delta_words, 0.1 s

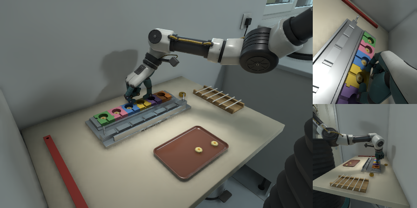R -56 393 646, 0 100 0, -84 0 -54, 18, tips 17 24 106, 17 69 108, 7 43 71, -10 41 63, -21 40 58. Base. Camera 425, 1 53 85, 100 -2 0

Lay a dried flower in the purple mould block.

R up 11 tipaway 0 open 1t500499500i500501500m500500502r500500501l500500500 B500500500
